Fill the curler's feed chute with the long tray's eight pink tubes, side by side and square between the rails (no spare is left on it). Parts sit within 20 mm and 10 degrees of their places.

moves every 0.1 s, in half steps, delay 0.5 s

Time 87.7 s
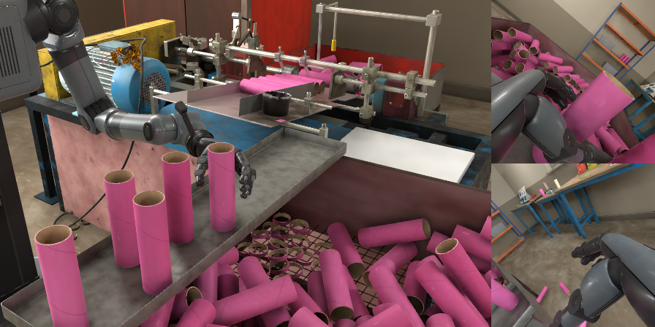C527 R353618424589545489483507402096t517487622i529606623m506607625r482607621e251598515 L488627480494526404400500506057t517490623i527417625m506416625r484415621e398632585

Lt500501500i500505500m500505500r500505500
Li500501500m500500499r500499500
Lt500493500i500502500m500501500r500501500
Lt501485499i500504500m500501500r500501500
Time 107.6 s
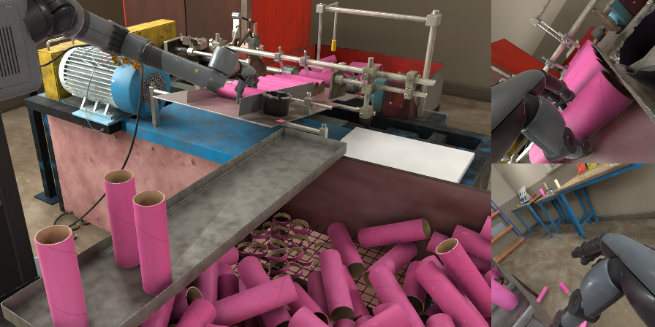C527 R353618424589545489484507402096t517487622i529606623m506607625r482607621e251598515 L500642658496592538447530421052t516490624i526422625m506421625r485421621e400592642

L503464482t501507499
L506440477500500500500t500499500
L509428465496502499500t499500501i501495500m500494500r499494500e514482504
L520430448492506499500t499499501e520484501
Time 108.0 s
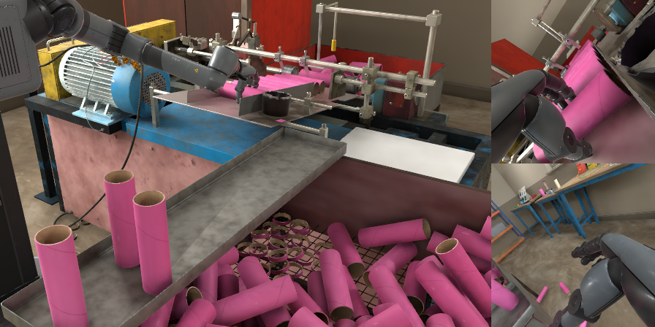C527 R353618424589545489484507402096t517487622i529606623m506607625r482607621e251598515 L500641658496592538447530421064t517494624i527413625m506414625r484414621e400592642

L528440434486508496500e527492494
L537452419483510493500t500499500r500498500
L538462409481512493500
L537466405479514493500
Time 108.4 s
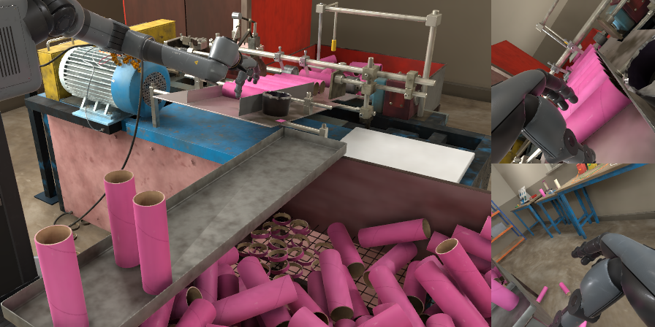C527 R353618424589545489484507402096t517487622i529606623m506607625r482607621e251599515 L501630653496593537446530421070t517499623i527413625m506413625r484413621e402590642

L534472400479514493500e536506479
L530480399477514492500e534506479
L526486397477514492500e530512476
L520494396477514492500e528516474
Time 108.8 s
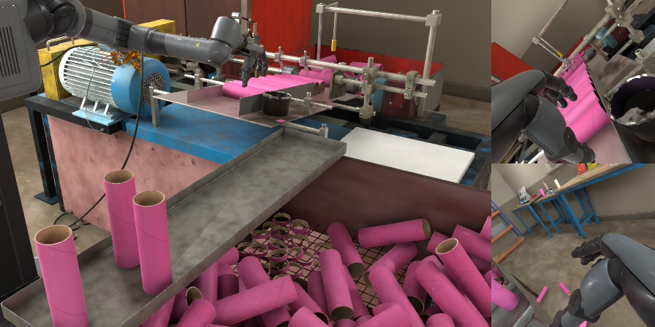C527 R353618424589545489483507402096t517487622i529606623m506607625r482607621e251599515 L508619636503597526441523422074t517499624i528409625m506408625r483408621e409590640

L516496395477514492500
L510498394477514492500
L507498392475514490500
L503500391475516490500
